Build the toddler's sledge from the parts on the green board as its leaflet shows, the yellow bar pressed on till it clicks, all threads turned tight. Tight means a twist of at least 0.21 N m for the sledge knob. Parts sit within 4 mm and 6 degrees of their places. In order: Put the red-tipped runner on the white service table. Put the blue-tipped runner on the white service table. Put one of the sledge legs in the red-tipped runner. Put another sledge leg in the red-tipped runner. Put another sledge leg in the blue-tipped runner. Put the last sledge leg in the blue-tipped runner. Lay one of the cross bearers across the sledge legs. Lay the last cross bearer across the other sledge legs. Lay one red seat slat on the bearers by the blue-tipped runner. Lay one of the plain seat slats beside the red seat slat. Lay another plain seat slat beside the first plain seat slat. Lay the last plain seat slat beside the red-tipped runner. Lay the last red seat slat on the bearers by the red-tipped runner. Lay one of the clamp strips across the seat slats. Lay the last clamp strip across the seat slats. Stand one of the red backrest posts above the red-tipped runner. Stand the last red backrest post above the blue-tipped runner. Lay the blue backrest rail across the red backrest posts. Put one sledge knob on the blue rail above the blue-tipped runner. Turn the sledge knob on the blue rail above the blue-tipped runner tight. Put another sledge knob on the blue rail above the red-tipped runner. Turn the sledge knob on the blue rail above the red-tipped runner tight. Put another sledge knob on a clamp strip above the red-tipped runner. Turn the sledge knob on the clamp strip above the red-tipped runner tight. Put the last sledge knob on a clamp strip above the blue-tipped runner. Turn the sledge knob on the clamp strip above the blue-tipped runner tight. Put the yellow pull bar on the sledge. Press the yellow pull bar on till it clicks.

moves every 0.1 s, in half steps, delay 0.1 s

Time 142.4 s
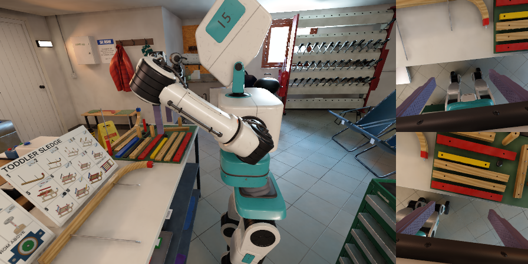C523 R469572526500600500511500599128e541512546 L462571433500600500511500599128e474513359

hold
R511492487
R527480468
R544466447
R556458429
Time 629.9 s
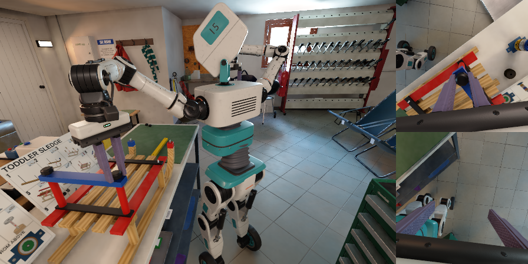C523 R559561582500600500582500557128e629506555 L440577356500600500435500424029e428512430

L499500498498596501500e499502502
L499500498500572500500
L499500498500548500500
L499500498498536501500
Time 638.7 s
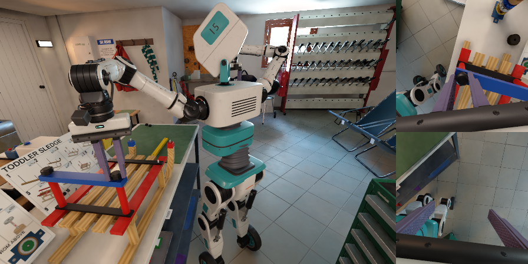C523 R559561582500600500582500557128e629507555 L440577356500600500402500482029e429511430

L499500498500600500500e500500500
L499500498500602500500e500498500
L499500498500602500500e500500500
L499500498500602500500e496506499
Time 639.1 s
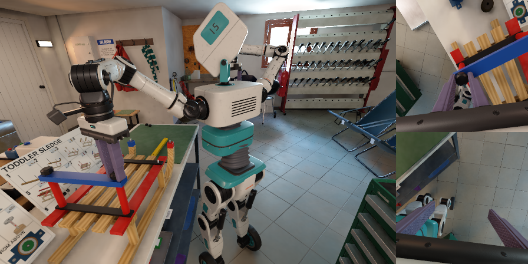C523 R559561582500600500582500557128e629506555 L440577356500600500417500556029e429511430

L499500498500602500500e500502500
L499500498500602500500e502498499
L499500498500602500500e500500500
L499500498500602500500e498500501
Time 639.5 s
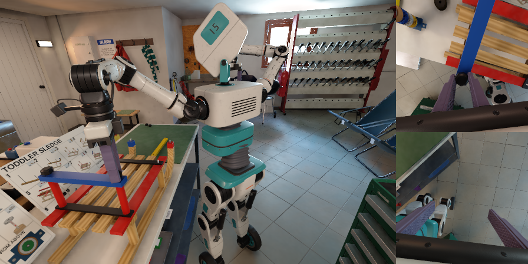C523 R559561582500600500582500557128e629507555 L440577356500600500482500598029e429511430

L499500498500602500500e498502501
L500500500500602500500e504494501
L500500500500602500500e505494503
L500500500500602500500
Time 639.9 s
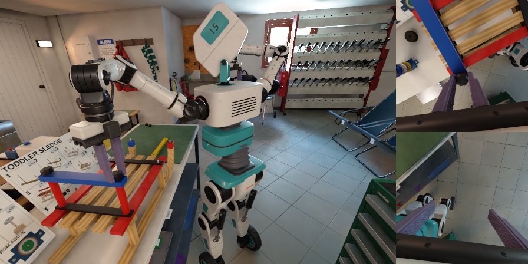C523 R559561582500600500582500557128e629506555 L440577356500600500557500582029e429511430

L500500500500600500500
L500500500500594500500e542454503
L500500500500558500500
L500500500500520500500
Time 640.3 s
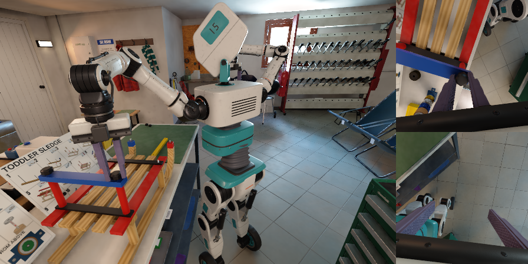C523 R559561582500600500582500557128e629506555 L440577356500600500597500523029e436503431

hold
Le507496502
hold
hold
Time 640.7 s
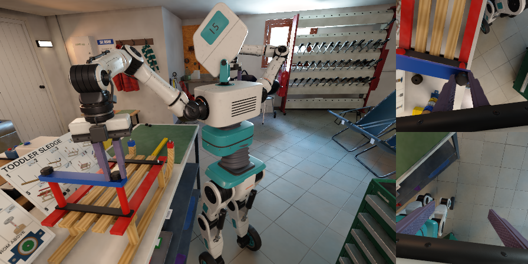C523 R559561582500600500582500557128e629506555 L440577356500600500598500521029e437503431

L500500500500498500510
hold
hold
hold
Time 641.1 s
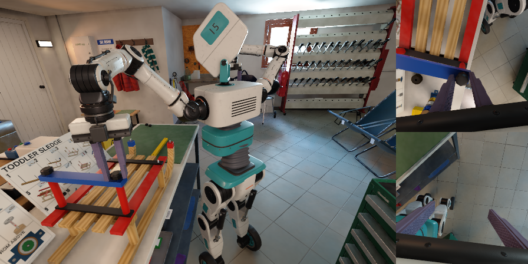C523 R559561582500600500582500557128e629507555 L440577356500600500598500522039e437503431

L500500500500492500500
L500500500500454500500
L500500500500412500500
L498500501500394500500
